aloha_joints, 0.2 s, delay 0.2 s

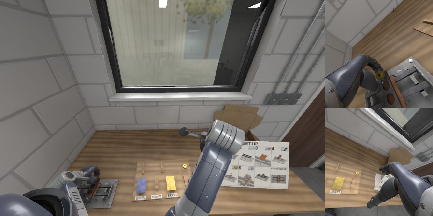R joints -70 65 51 108 -59 -97 -16, 466 -39 398, 0 0 -100, 100 0 0, 96, tips 15 -12 123, 21 106 124, 4 106 125, -13 107 122, -28 104 102. L joints 71 11 -4 84 29 -69 -51, 325 544 77, 1 0 -100, -94 -34 -1, 23, tips 16 -27 124, 24 -64 126, 6 -65 125, -10 -43 56, -22 -42 51. Torso joints 757. Base. Camera 118 30 803, 82 27 -51, 31 -95 0
[1.237, 0.188, -0.078, 1.465, 0.508, -1.207, -0.886, 0.24, 0.016, -0.027, 0.124, 0.024, -0.064, 0.126, 0.006, -0.065, 0.125, -0.010, -0.043, 0.056, -0.022, -0.042, 0.051, -1.219, 1.133, 0.887, 1.888, -1.029, -1.701, -0.287, 1.00, 0.015, -0.012, 0.123, 0.021, 0.106, 0.124, 0.004, 0.106, 0.125, -0.013, 0.107, 0.122, -0.028, 0.104, 0.102, 0.757, 0.000, 0.000, 0.000]

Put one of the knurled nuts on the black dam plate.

[1.313, 0.519, -0.172, 1.042, 0.739, -1.626, -1.679, 0.08, 0.015, -0.038, 0.121, 0.023, -0.058, 0.125, 0.006, -0.061, 0.124, -0.011, -0.043, 0.056, -0.022, -0.042, 0.051, -1.218, 1.133, 0.888, 1.886, -1.029, -1.700, -0.286, 1.00, 0.015, -0.012, 0.123, 0.021, 0.106, 0.124, 0.004, 0.106, 0.125, -0.013, 0.107, 0.122, -0.028, 0.104, 0.102, 0.757, 0.000, 0.000, 0.000]
